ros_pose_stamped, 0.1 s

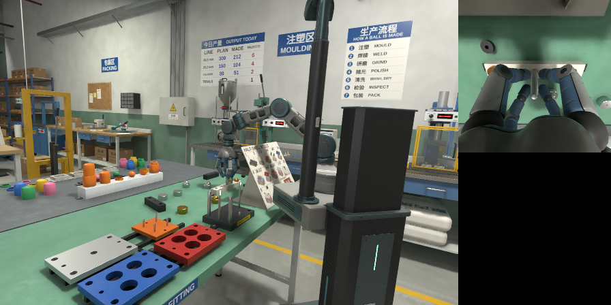R 496 305 884, 1 0 -100, 4 100 0, 28, tips 0 -23 157, 24 0 158, 0 24 157, -23 0 158. Base. Camera -813 650 1207, 96 -26 -15, -25 -97 5
pose: {position: {x: 0.4962, y: 0.3050, z: 0.8842}, orientation: {x: 0.019, y: 1.000, z: -0.002, w: 0.003}}
gripper: {position: 0.0277}
thumb: {thumb_x: 0.0000, thumb_y: -0.0232, thumb_z: 0.1573}
index: {index_x: 0.0236, index_y: 0.0000, index_z: 0.1579}
middle: {middle_x: 0.0000, middle_y: 0.0236, middle_z: 0.1574}
ring: {ring_x: -0.0231, ring_y: 0.0000, ring_z: 0.1576}
base: {forward: 0.0000, left: 0.0000, turn_left: 0.000}

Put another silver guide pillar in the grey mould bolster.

pose: {position: {x: 0.4962, y: 0.3050, z: 0.8845}, orientation: {x: 0.019, y: 1.000, z: -0.001, w: 0.003}}
gripper: {position: 0.0088}
thumb: {thumb_x: 0.0000, thumb_y: -0.0152, thumb_z: 0.1563}
index: {index_x: 0.0131, index_y: 0.0000, index_z: 0.1559}
middle: {middle_x: 0.0000, middle_y: 0.0136, middle_z: 0.1559}
ring: {ring_x: -0.0136, ring_y: 0.0000, ring_z: 0.1561}
